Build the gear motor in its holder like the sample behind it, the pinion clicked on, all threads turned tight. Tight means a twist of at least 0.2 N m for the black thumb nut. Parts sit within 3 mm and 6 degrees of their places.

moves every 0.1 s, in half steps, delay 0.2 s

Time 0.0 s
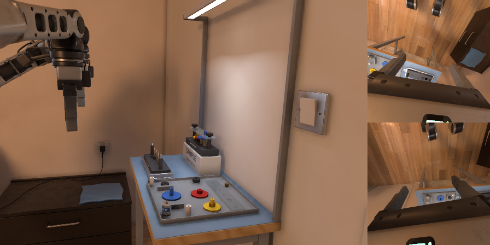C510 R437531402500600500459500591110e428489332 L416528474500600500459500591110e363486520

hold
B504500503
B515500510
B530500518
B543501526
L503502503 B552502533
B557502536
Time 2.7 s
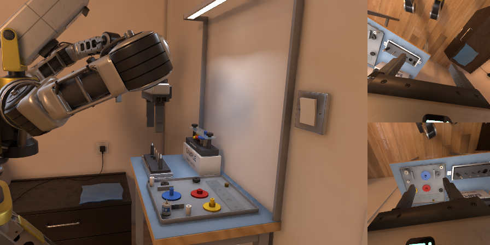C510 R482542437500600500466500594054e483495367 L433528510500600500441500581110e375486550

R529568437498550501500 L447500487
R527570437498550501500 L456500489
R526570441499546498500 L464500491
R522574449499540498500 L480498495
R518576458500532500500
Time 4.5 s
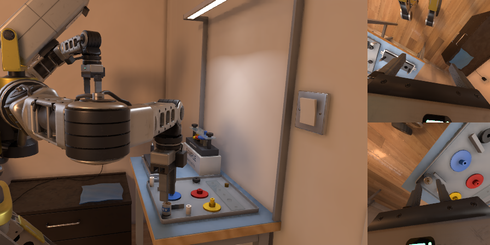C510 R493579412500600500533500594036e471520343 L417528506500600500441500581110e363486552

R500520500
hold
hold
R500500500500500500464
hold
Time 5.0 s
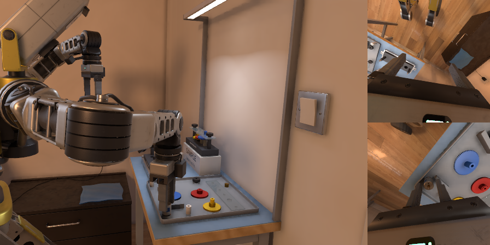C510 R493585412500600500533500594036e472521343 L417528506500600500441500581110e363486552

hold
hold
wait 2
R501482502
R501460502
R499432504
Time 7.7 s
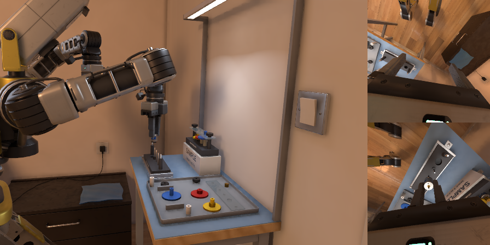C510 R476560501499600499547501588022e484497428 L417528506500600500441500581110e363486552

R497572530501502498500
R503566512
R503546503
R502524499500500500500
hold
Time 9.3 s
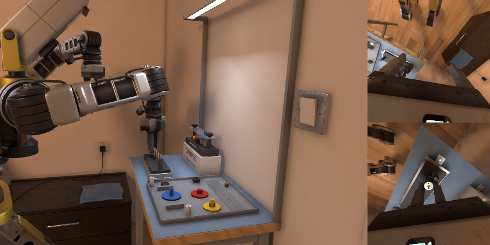C510 R474577512500600500549500587022e479508441 L417528506500600500441500581110e363486552

R500524500e498506507
R500520500
hold
R500504500
hold
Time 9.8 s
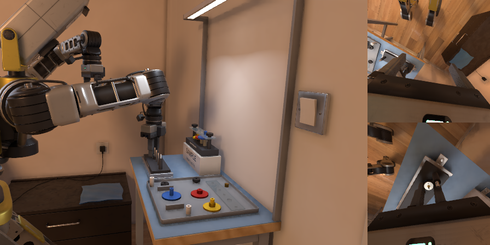C510 R474583511500600500549500587022e479510442 L417528506500600500441500581110e363486552

hold
hold
R500502500500500500510
R500502500500500500509
hold
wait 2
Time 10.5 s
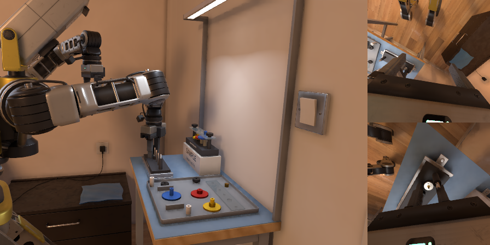C510 R474584511500600500549500587031e479511442 L417528506500600500441500581110e363486552

hold
R500480500
R502458499
R502434493
R505424480500500500495
R515436455
R523458432
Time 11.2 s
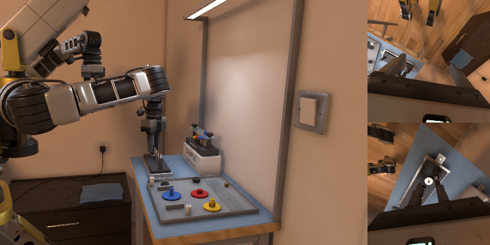C510 R475575511500600500549500587031e480506440 L417528506500600500441500581110e363486552

R531480413
R534494402
R535500396e527486400
R535502396
R535500396
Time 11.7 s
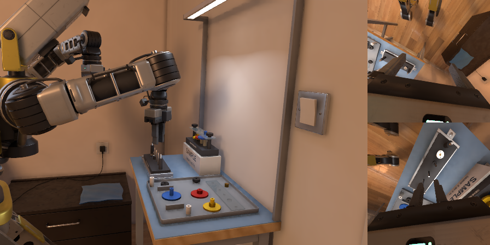C510 R481565491500600501549499587026e488499420 L417528506500600500441500581110e363486552

R537502395
R535502396
R535500396
R535500398e486514398
R537500397e478516402
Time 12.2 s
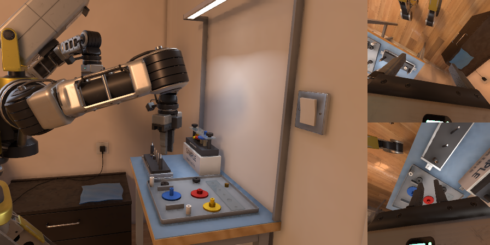C510 R491565462500600501549499587026e491500391 L417528506500600500441500581110e363486552

R537500395e473526404
R535502396e468534409
R535508398e464538418
R534518402e462542427
R528546416e467540445
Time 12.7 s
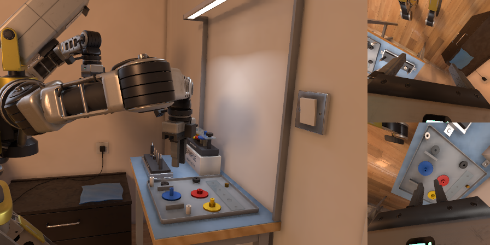C510 R500565434500600501549499587026e485506363 L417528506500600500441500581110e363486552

R521568437498502501500
R514564465
R507548486
R501526498
hold
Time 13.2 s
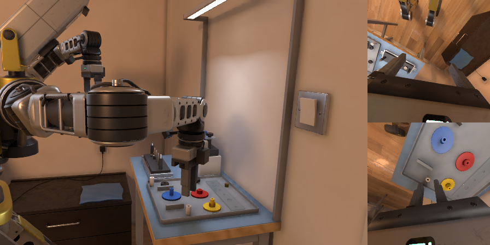C510 R507578414500600500549500587026e477516349 L417528506500600500441500581110e363486552

hold
hold
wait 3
R498512499
R498524499
R498530499
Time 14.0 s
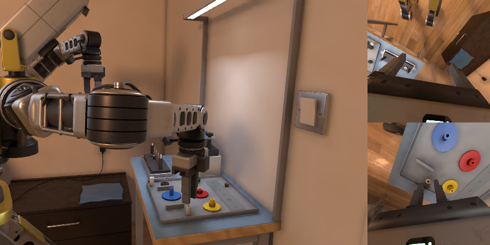C510 R507581414500600500549500587026e477517349 L417528506500600500441500581110e363486552

R500526500
R500516500
R500506500
hold
R500500500500500500474
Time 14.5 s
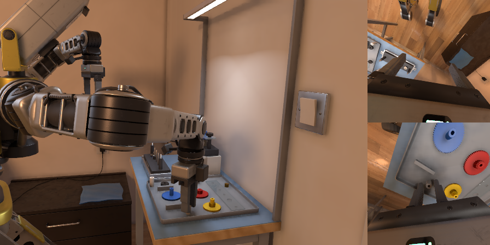C510 R507587413500600500549500587026e477518350 L417528506500600500441500581110e363486552

hold
hold
hold
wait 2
R500480500
R501456502
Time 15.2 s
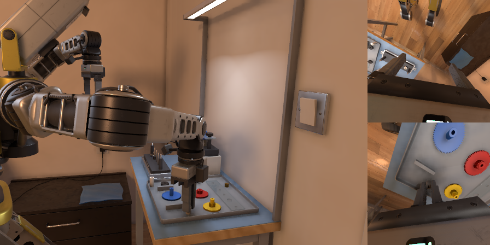C510 R507587413500600500549500587013e477518350 L417528506500600500441500581110e363486552

R497428511
R492412525500498500500
R481420553
R473442577500498500500
R469468595500496500500e540454572
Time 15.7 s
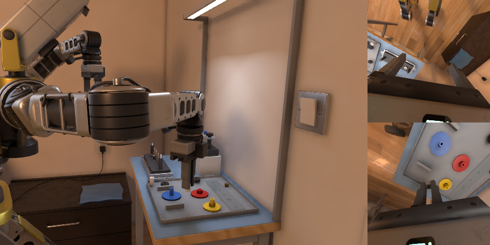C510 R506571418500600500549500587013e477515350 L417528506500600500441500581110e363486552

R465490602e539456585
R463498605500498500500e536466590
R463500605500496500500e530470598
R463500605502496501500e522472598
R463502603
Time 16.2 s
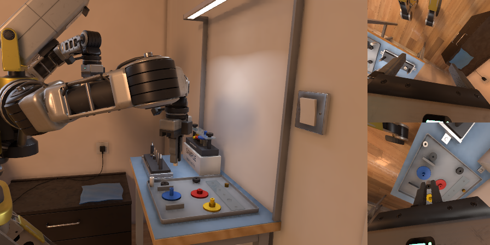C510 R496564444500600499546501589013e488504371 L417528506500600500441500581110e363486552

R465502604502496499500
R465500604
R466500600502496499500
R467502595
R470504591500498500500
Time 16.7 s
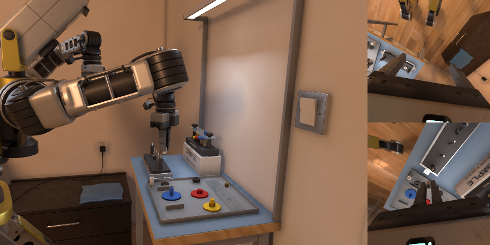C510 R486564473500600500543500590013e491499399 L417528506500600500441500581110e363486552

R472506582500498500500e478500582
R477512562502498499500
R486516541502498499500
R495512520
hold
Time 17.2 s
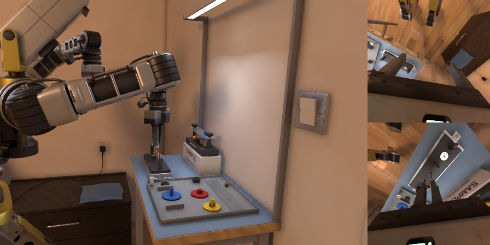C510 R479567494500600500542500591013e487500423 L417528506500600500441500581110e363486552

hold
hold
R500500500
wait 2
R500506500
R500516500
R500526500
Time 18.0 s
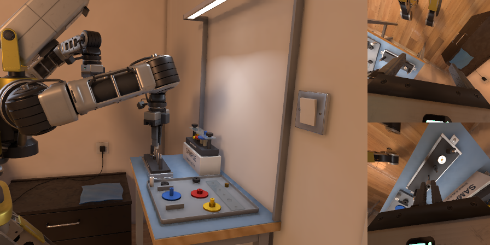C510 R479568496500600500541500591013e486501425 L417528506500600500441500581110e363486552

R500532500
R500540500
R500548500
R500538500
R500524500
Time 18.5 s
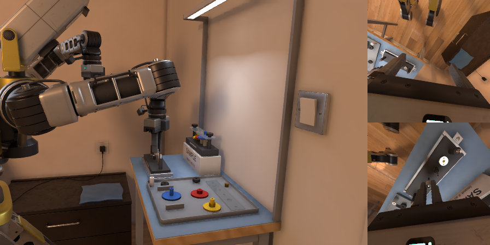C510 R479575496500600500541500591013e487505426 L417528506500600500441500581110e363486552

R500510500
R500504500
hold
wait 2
R500502500500500500510
R500502500500500500508
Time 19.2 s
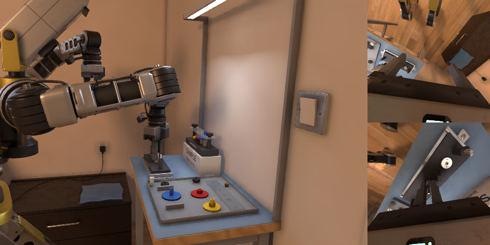C510 R479581496500600500541500591013e487508427 L417528506500600500441500581110e363486552

hold
hold
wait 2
R500484500
R500466500
R500446500
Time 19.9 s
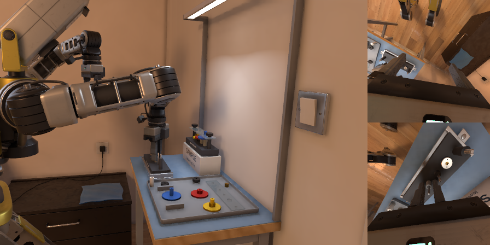C510 R479581496500600500541500591021e487508427 L417528506500600500441500581110e363486552

R500434494500500500505
R500442477500498500500
R501460458500494500500e506470459
R502480437500492500500
R502494421500490500500
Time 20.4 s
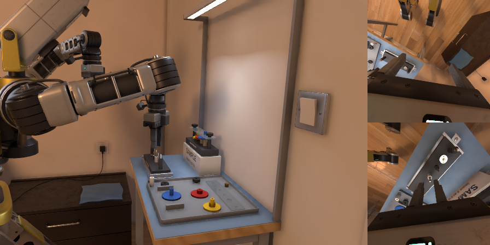C510 R479568494500600500541500591026e487501423 L417528506500600500441500581110e363486552

R501500409498490501500
R501502402498490501500
R501512402498488501500
R501526409500488500500
R502550427500492500500
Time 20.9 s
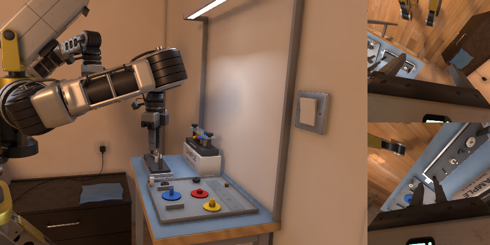C510 R479565472500600500532500595026e491499402 L417528506500600500441500581110e363486552

R501568448498494501500e503528458
R501562473e504520482
R499542490
R499520498
R500506500
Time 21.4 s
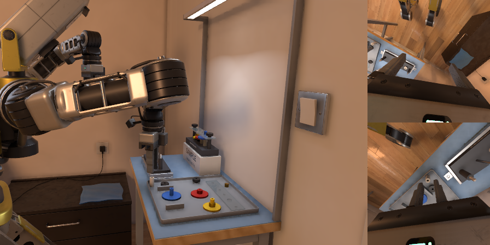C510 R479578455500600500525500597026e492505386 L417528506500600500441500581110e363486552

hold
R500500500
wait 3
R500508500
R500516500
R500520500
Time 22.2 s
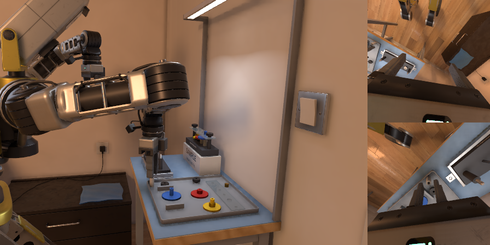C510 R479581454500600500525500597026e492506386 L417528506500600500441500581110e363486552

R500518500
R498512501
hold
R500500500
R500500500500500500474
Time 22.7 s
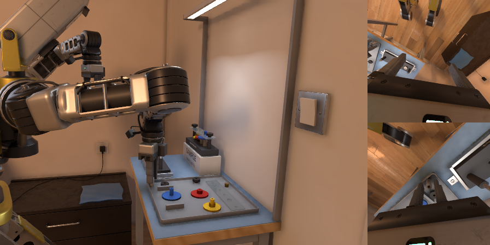C510 R479585454500600500525500597026e493508387 L417528506500600500441500581110e363486552

hold
hold
hold
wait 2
R502482499
R501462502
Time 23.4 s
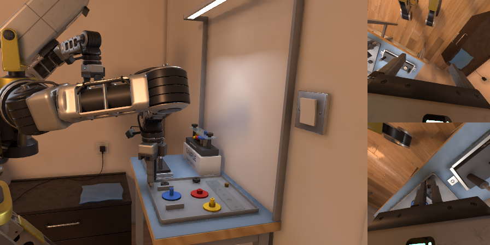C510 R479585454500600500525500597013e493508387 L417528506500600500441500581110e363486552

R500436508500498500500
R501416518500496500500
R503418545500494500500e493458535
R506436569498490501500
R505464583498486501500
